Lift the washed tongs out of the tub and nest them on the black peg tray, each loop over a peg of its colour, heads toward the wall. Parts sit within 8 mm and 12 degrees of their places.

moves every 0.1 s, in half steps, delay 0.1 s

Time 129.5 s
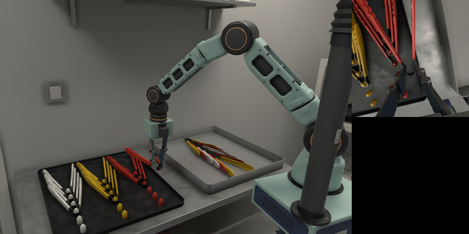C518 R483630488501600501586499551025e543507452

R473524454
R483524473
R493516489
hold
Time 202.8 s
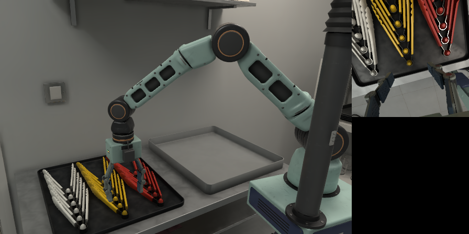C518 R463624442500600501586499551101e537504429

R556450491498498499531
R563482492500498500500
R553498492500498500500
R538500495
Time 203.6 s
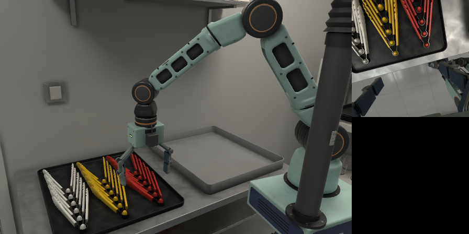C518 R479615440500600500585500552138e550494428

hold
hold
hold
hold
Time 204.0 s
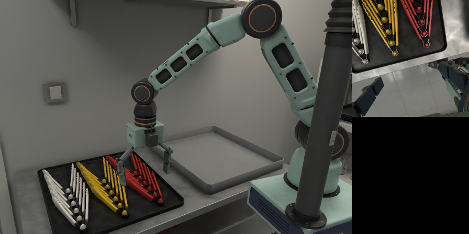C518 R479615440500600500585500552138e550494428

hold
hold
hold
hold
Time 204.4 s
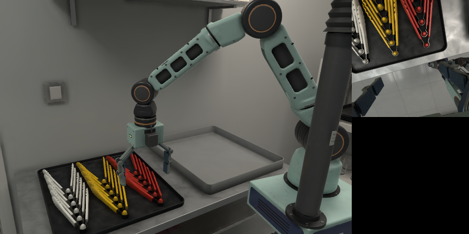C518 R479615440500600500585500552138e550494428

done
